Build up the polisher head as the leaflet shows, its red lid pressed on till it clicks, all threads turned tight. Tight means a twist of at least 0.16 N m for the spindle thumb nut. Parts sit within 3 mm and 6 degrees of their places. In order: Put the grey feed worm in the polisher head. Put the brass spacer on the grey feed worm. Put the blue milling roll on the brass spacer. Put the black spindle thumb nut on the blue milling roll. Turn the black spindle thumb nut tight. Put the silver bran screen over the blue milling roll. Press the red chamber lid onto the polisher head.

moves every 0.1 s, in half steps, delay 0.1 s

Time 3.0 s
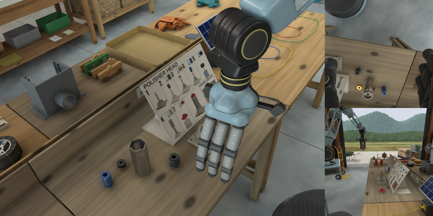C540 R527630367500600499445499417152t500408676i530590678m500590678r470590678e622512413

R487500553502510501500 B500500524
R488500552501510498500 B500500525
R488500552501510498500 B500500525
R485500552500510500500 B500500525
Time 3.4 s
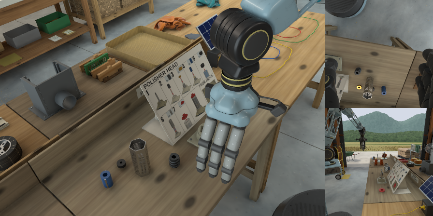C540 R527630367500600500444500417152t500408676i530590678m500590678r470590678e622512411

R487500553500510500500 B500500525
R487500553500510500500 B500500525
R487500553500510500500 B500500525
R487500553502510501500 B500500525
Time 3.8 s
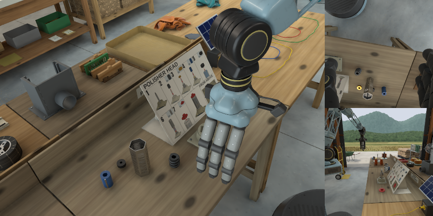C540 R527630367500600499444500417152t500408676i530590678m500590678r470590678e623511409

R487500553502508501500 B500500524
R487498553500510500500 B500500524
R486498555500510500500 B500500524
R486500551500510500500 B500500524
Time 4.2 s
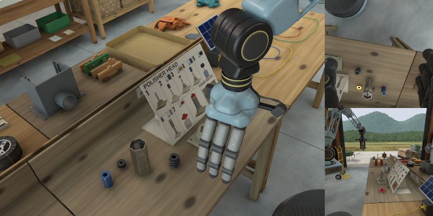C540 R527630368500600500444500417152t500408676i530590678m500590678r470590678e624511408

R487500549500510500500 B500500523
R486500551500508500500 B500500522
R486500551500508500500 B500500522
R487500549502510501500 B500500521
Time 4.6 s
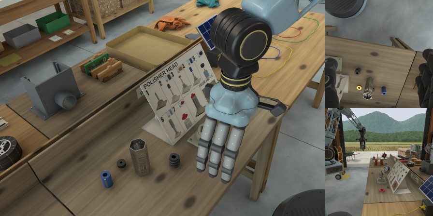C540 R527630368500600499445499417152t500408676i530590678m500590678r470590678e624511406

R488500547502510501500 B500500521
R489498546500508500500 B500500520
R488498545500508500500 B500500519
R489500543500508500500 B500500519
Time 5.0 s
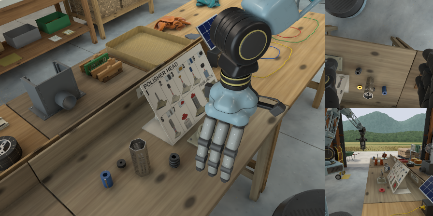C540 R527630368500600499444499417152t500408676i530590678m500590678r470590678e625511405

R489500543500508500500 B500500518
R491500539500508500500 B500500517
R491500539502506501500 B500500516
R490500537502506501500 B500500515
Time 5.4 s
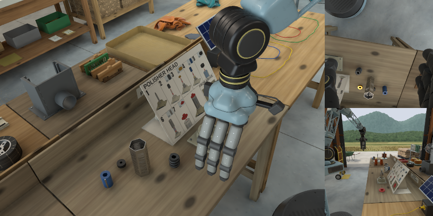C540 R526630369500600499444499417152t500408676i530590678m500590678r470590678e625511404

R492500535500506500500 B500500514
R491500532501506498500 B500500513
R492500531501506498500 B500500512
R493500529500506500500 B500500511
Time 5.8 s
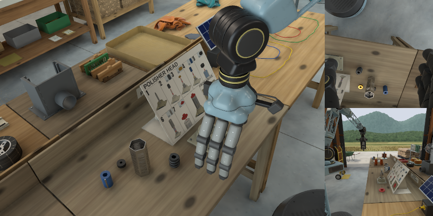C540 R526630370500600500443500418152t500408676i530590678m500590678r470590678e625511403

R494500527500506500500 B500500510
R495498523500504500500 B500500509
R494500520500504500500 B500500508
R494500520 B500500507
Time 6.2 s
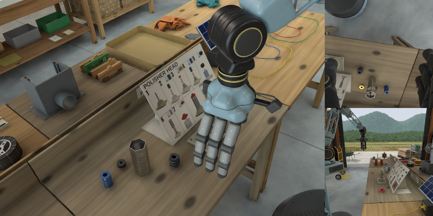C540 R526630371500600500443500418152t500408676i530590678m500590678r470590678e625511403

R495500518500502500500 B500500505
R497500515500504500500 B500500504
R497500512 B500500503
R499500509 B500500502
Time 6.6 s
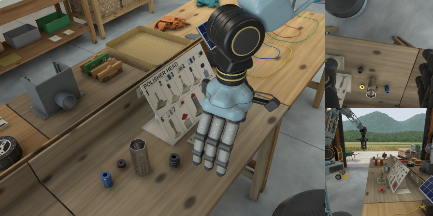C540 R526630372500600500442500419152t500408676i530590678m500590678r470590678e625511403

R498500506
R502498504
R505498503 B502500500
R509500504500502500500 B505500500
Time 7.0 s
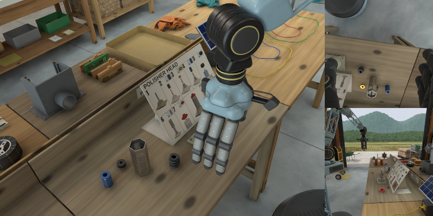C540 R526630373500600500442500419152t500408676i530590678m500590678r470590678e626510403

R509502504 B506500500
R512502503 B507500500
R519500503 B509500500
R521498504 B511500500
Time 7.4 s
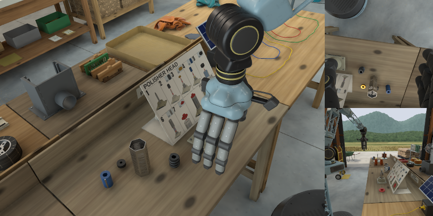C540 R526630373500600500441500419152t500408676i530590678m500590678r470590678e625510402

R521500504 B512500500
R526500505 B513500500
R527500506 B513500500
R529500507 B514500500
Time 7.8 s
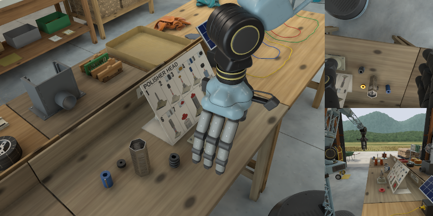C540 R526630373500600500441500419152t500408676i530590678m500590678r470590678e625508402

R532498506 B515500500
R532500506 B516500500
R530500505 B517500500
R532500506 B517500500
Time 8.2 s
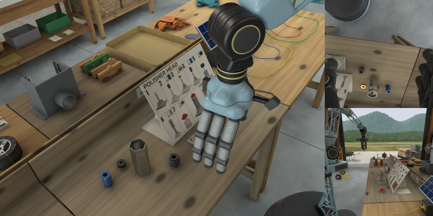C540 R526630373500600500441500419152t500408676i530590678m500590678r470590678e624507401

R530498505 B516500500
R533500505 B516500500
R532500506 B516500500
R529500507 B515500500
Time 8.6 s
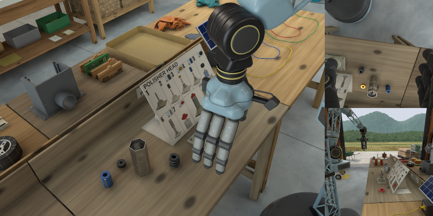C540 R526630373500600500441500419152t500408676i530590678m500590678r470590678e624505400

R527500506 B514500500
R528500504 B513500500
R524500504 B512500500
R521500504 B511500500
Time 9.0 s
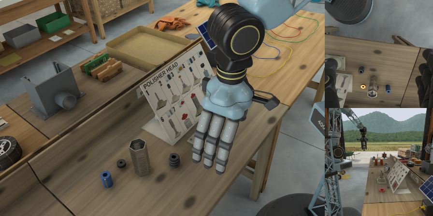C540 R526630373500600500441500419152t500408676i530590678m500590678r470590678e623505400

R518498505 B510500500
R517498504 B509500500
R515500503 B507500500
R511500502 B505500500
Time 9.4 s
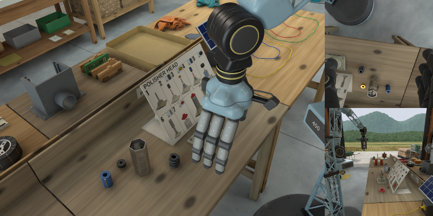C540 R525630373500600500441500419152t500408676i530590678m500590678r470590678e623504399

R506500502 B504500500
R504500501
hold
hold
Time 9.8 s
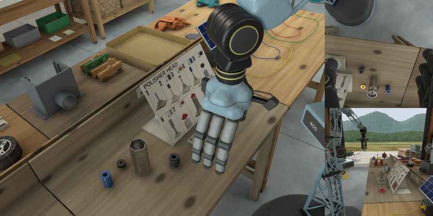C540 R525630373500600500441500419152t500408676i530590678m500590678r470590678e623504399

hold
hold
hold
Ri500506497r500506497
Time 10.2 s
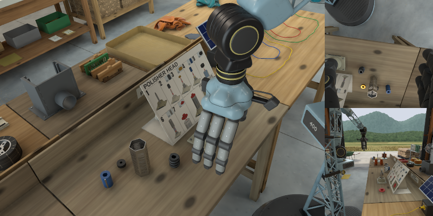C540 R526630373500600500441500419152t500408676i530590678m500590678r470590678e623504399

Ri500517492r500517492
Ri500524487r500524487
Ri500526483r500526483
Ri500518486r500518486
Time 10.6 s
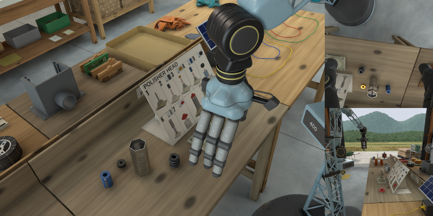C540 R526630373500600500441500419152t500407676i530614666m500590678r470614666e623504399

Ri500511491r500511491
hold
hold
R493518515t500502500m500499500
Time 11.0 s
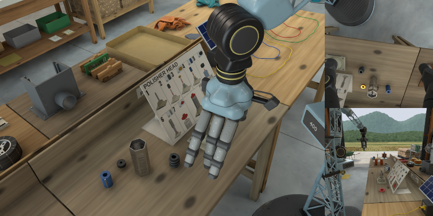C540 R526630373500600500441500419152t500407676i530625656m500590678r470625656e623504399

R483536530500498500500t500505500m500495500
R476548537500496500500t500508500m500492500
R477552540500496500500t500510500m500490500
R476554544500496500500t500510499m500490499
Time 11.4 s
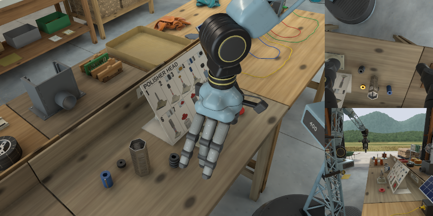C540 R521640381500600500443500418142t500416676i530625656m500581679r470625656e614505400

R474558547500496500500t500509499m500490499
R471560548502496501500t500507500m500490500
R472558546501496503500t500506500m500490500
R473556545501496503500t500507500m500489500
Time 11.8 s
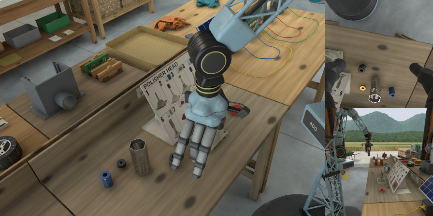C540 R515653391501600500446500416119t500425676i530625656m500568678r470625656e602508401

R472558546t500507500m500489500
R471560548500496500500t500508500m500489500
R472558546t500508499m500489500
R472558546501496503500t500509500m500489500
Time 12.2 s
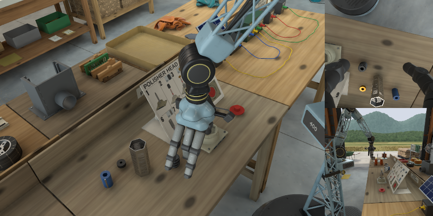C540 R509666401501600499448500415097t500434676i530625656m500554678r470625656e587512405

R473558545501496503500t500509500m500489500
R472558546502496501500t500509500m500489500
R471558548500496500500t500509500m500495500
R472560546500496500500t500509500m500495500
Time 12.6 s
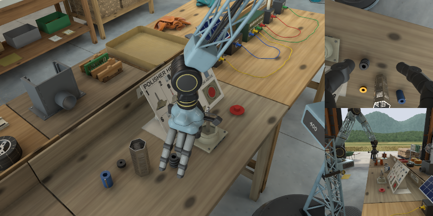C540 R503679411501600500451500413075t500444676i530625656m500542678r470625656e574519410

R474560547501496503500t500509500
R472558546501496503500t500510500m500497500
R473558545502496501500t500501500m500499500
R472558546502496501500t500505499i500497503m500489498r500497503
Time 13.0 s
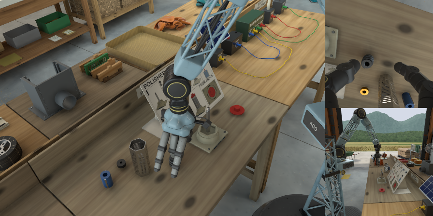C540 R497692422501600500453500412063t500453676i530625656m500540678r470625656e561527416

R473558545500496500500t500501500i500499500m500499500r500499500
R474554543499496502500t500505500
R478548538t500503500m500499500
R481540533502498501500t500504500i500503497m500502500r500503497
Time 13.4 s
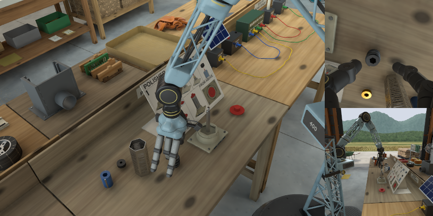C540 R491704431500600499456500410057t500456676i530620661m500537678r470620661e551536424

R485534526502498501500i500503497r500503497
R490520515i500503497r500503497
hold
R500498500i500506494r500506494
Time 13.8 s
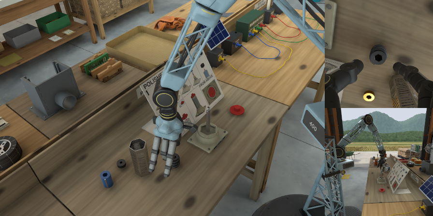C540 R489709435500600500457500410057t500458676i530618663m500538678r470618663e548540426

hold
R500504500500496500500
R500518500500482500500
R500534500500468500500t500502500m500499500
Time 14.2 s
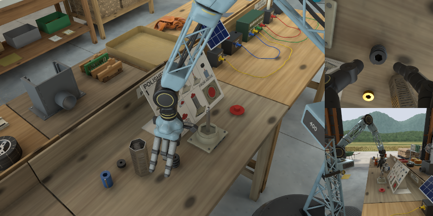C540 R489710435500600500462500407057t500458676i530619662m500538678r470619662e547541427

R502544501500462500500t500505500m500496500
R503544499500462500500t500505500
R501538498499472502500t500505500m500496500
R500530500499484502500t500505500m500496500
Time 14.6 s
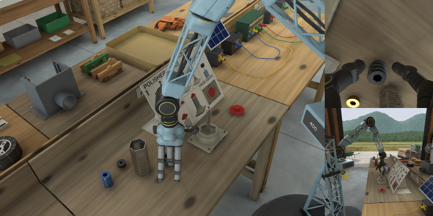C540 R489720435500600500487500401049t500463676i530619662m500535678r470619662e542548432

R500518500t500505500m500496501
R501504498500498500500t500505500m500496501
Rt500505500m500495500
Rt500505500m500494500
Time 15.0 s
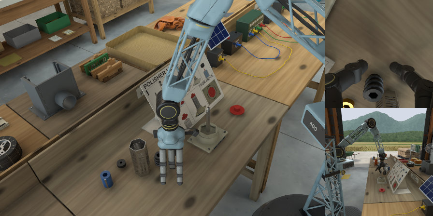C540 R489722435500600500491500400038t500468676i530619662m500530678r470619662e541549433

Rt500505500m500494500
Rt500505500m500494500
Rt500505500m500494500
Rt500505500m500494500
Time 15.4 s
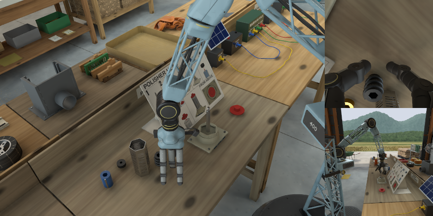C540 R489722435500600500491500400025t500474676i530619662m500522678r470619662e541549433

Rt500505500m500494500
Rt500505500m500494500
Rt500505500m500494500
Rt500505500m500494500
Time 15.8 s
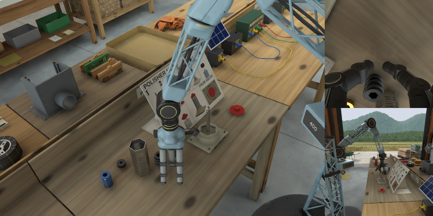C540 R489722435500600500491500400012t500480676i530619662m500515679r470619662e541549433

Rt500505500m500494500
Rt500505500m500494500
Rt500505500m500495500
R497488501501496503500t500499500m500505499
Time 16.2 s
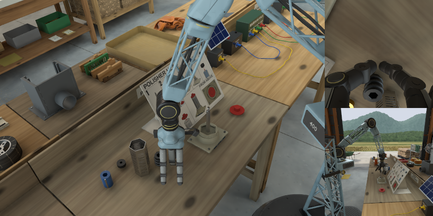C540 R489722435500600500491500400000t500485676i530619662m500509679r470619662e541549433

R492458502501488510500t500494500m500510499
R477436506501480517500t500490500m500513500
R450432515499474523500t500488500m500513500
R433456519499474523500t500488500m500512500
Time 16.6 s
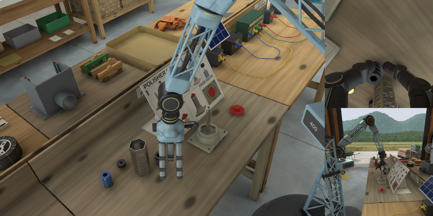C540 R483710436488599499505500400020t500477676i530619662m500521678r470619662e549542436

R441498517499478521500t500488500m500512500
R467524507497484515500t500488500m500512500
R486518503t500488500m500511500
R497506501t500492500
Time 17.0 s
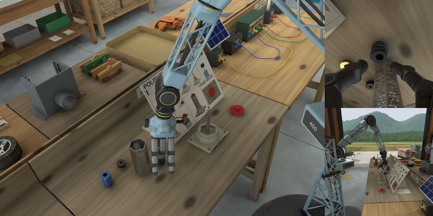C540 R474712439478598496516500401049t500463676i530619662m500535678r470619662e549545443

hold
hold
R500522500t500504500m500497500
R502544497t500505500m500495500
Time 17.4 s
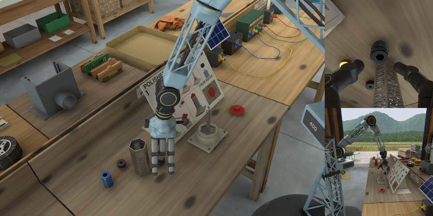C540 R474713439478597497516500401055t500460676i530619662m500539678r470619662e548546443

R502550497500498500500t500505500
R503540499t500506500m500495500
R503522499t500506500m500495500
Rt500506500m500495500
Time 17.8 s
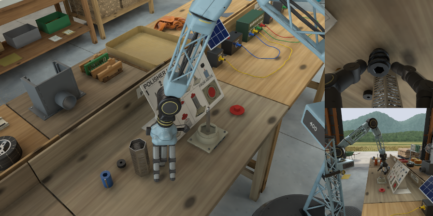C540 R475722438478598496517500401042t500467676i530619662m500532678r470619662e543552443

Rt500506500m500495500
Rt500501500m500499500
Rt500509497i500504497m500486496r500504497
Rt500518493i500501500m500473490r500501500
Rt500525491i500496503m500464485r500496503
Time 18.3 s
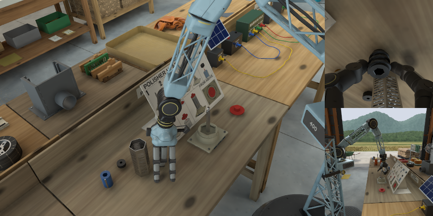C540 R474722438478597496517500401037t500469676i530620661m500530678r470620661e543552443

Ri500491507r500491507
Ri500492506m500464485r500492506
Ri500496503r500496503
Ri500498501r500498501
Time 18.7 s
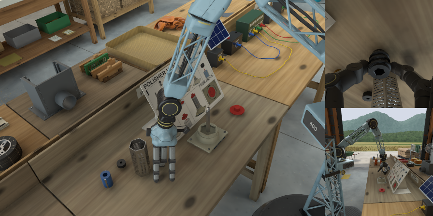C540 R474722438478597496517500401036t500470676i530610669m500529678r470610669e543552443

R500496500
hold
Ri500496502r500496502
Ri500494503r500494503
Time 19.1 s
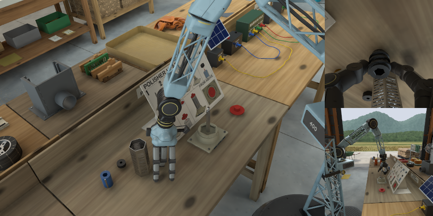C540 R474722438478597496517500401036t500470676i530607670m500529678r470607670e543552443

hold
R506482502500502500500i500494503r500494503
R517454506500508500500i500494503r500494503
R533430515500522500500
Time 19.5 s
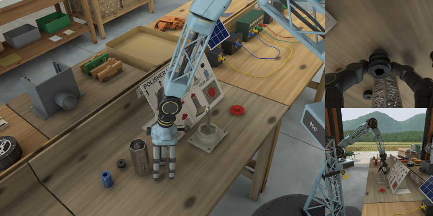C540 R476718439478597497514500401036t500470676i530600674m500529678r470600674e546548442

R551420521500540500500i500496502r500496502
R560420525500552500500
R565422528500558500500
R569424530501560498500
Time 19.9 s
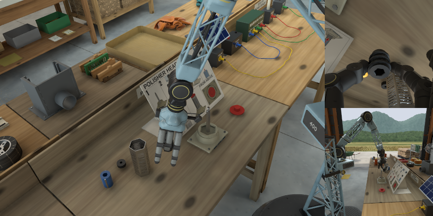C540 R488701444477597505479500402036t500470676i530596676m500529678r470596676e559532431

R570426531501558498500
R570428531501558498500
R571428534501560498500e559454431
R569428533499558497500e561458432
